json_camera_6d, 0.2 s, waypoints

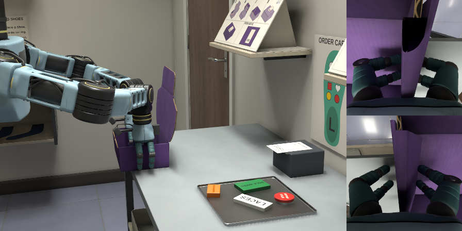R -92 151 1499, 3 97 24, -20 -23 95, 52, tips 19 -35 125, 19 33 124, -19 33 125, -19 -32 125. L -137 120 1713, 4 97 24, -22 -22 95, 4, tips 19 12 106, 19 -8 105, -19 -9 105, -19 11 106. Base. Camera 1326, -3 -97 -24
{"right": {"position": [-0.092, 0.151, 1.499], "rotation": [-0.980, 0.078, -0.184, -0.198, -0.229, 0.953], "gripper": 0.052, "thumb": [0.019, -0.035, 0.125], "index": [0.019, 0.033, 0.124], "middle": [-0.019, 0.033, 0.125], "ring": [-0.019, -0.032, 0.125]}, "left": {"position": [-0.137, 0.120, 1.713], "rotation": [-0.974, 0.088, -0.209, -0.224, -0.225, 0.948], "gripper": 0.004, "thumb": [0.019, 0.012, 0.106], "index": [0.019, -0.008, 0.105], "middle": [-0.019, -0.009, 0.105], "ring": [-0.019, 0.011, 0.106]}, "base": [0.000, 0.000, 0.000]}

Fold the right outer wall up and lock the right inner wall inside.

{"right": {"position": [-0.091, 0.152, 1.499], "rotation": [-0.980, 0.075, -0.185, -0.198, -0.229, 0.953], "gripper": 0.044, "thumb": [0.019, -0.032, 0.124], "index": [0.019, 0.027, 0.122], "middle": [-0.019, 0.027, 0.123], "ring": [-0.019, -0.028, 0.123]}, "left": {"position": [-0.137, 0.128, 1.716], "rotation": [-0.975, 0.084, -0.206, -0.220, -0.226, 0.949], "gripper": 0.000, "thumb": [0.019, 0.006, 0.100], "index": [0.019, 0.002, 0.096], "middle": [-0.019, 0.001, 0.096], "ring": [-0.019, -0.001, 0.096]}, "base": [0.000, 0.000, 0.000]}
